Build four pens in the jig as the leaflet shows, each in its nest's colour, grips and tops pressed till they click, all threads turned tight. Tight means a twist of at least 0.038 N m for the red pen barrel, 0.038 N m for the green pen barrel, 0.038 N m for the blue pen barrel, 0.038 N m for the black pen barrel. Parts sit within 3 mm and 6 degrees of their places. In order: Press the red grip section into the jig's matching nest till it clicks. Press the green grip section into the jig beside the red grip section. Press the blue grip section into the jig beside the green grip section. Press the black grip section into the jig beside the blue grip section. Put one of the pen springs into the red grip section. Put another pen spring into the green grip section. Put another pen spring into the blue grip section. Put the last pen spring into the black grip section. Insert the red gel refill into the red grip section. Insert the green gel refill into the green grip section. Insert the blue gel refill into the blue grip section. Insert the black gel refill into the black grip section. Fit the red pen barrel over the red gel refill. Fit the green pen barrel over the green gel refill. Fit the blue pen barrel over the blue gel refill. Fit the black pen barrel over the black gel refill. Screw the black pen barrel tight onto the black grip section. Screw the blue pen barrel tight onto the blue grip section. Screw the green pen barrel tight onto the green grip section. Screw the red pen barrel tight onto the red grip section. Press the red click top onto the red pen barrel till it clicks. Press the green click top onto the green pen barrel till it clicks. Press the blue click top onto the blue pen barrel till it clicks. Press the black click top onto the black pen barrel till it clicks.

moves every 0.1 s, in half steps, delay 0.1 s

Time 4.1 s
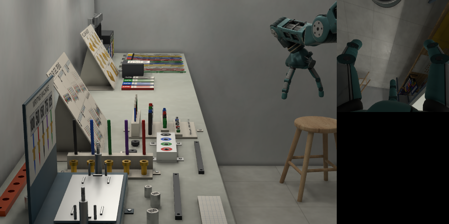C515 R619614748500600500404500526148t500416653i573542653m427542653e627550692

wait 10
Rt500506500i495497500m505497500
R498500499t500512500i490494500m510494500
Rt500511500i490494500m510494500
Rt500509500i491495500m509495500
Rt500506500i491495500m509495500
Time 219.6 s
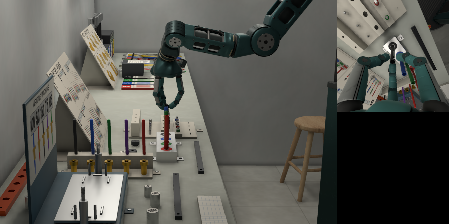C515 R499611684500600500544500410014t500484652i514508653m488507653e572559674

Rt500505500i499500500m501500500
R500500500500500500500t500505500
Rt500501499i496498498m503498498
Rt500504497i491495495m508496496
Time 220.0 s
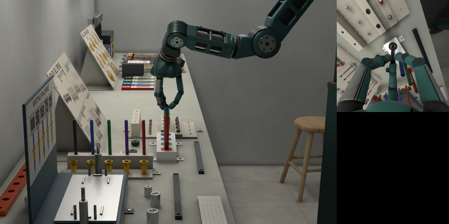C515 R499611684500600500546500411012t500487653i514508653m488507653e572559674

R500502500500518500500t500507495i487493493m512493493
R500500500500552500500t500510495i486492492m514492492
R498500499500586500500t500508496i490494495m511494494
R498500499500610500500t500509496m512493494
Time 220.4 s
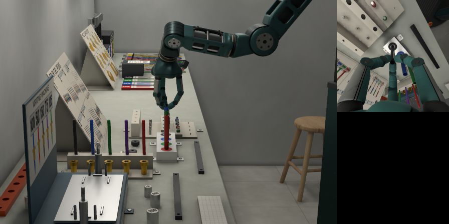C515 R499611684500600500514500401008t500487652i510506651m490506652e567555673

R498500499500620500500t500510495i489494494m513493493
R499498502500624500500
R501498502501606498500
R501498502501574498500
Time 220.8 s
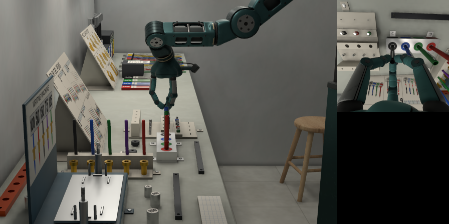C515 R498611684500600500437500422007t500487652i511506652m491505652e552540674

R502498501500542500500
hold
hold
R500500500
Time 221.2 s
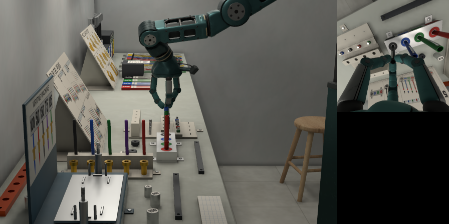C515 R499611684500600500424500435008t500488652i511506652m491505652e549535675

hold
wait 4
R501498498
hold
hold
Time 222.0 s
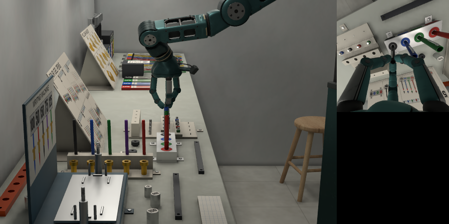C515 R498611684500600500424500435008t500488652i511506652m491505652e549535675

Rt500507496i491494495m509494495
Rt500502499i497498499m503498499
Rt500499500i501500500m499500500
R500498500t500499500i501501500
Rt500499500i502501500m499501500
Rt500498500i502501500m498501500
Rt500496499i503502499m497502499
hold
Rt500498500i502501500m496502500
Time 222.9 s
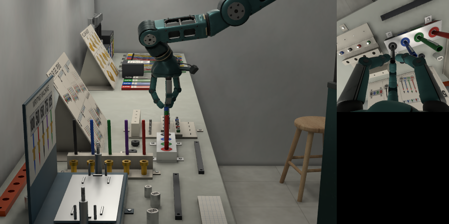C515 R498611684500600500424500435016t500483652i514508652m487507652e549535675

hold
R500498500500496500500i501501501
R500490500500474500500t500499501
R502482501500448500500
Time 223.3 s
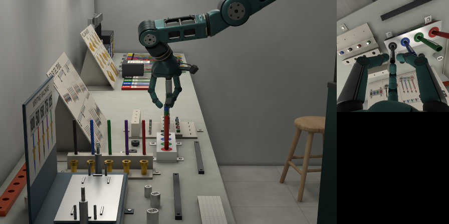C515 R498610684500600500426500433021t500481652i516509652m484509652e550537675

R502472499500426500500
R502468492500414500500
R503476474500398500500
R501490457500386500500
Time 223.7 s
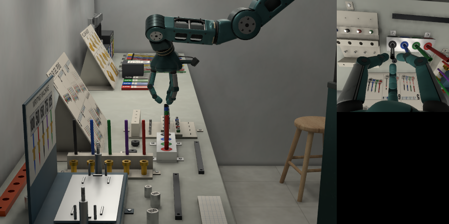C515 R498605683500600500471499404022t500480653i516509652m484509652e561549672

R502498447502380501500
R502504447502378501500
R503516464500378500500
R502528484500378500500
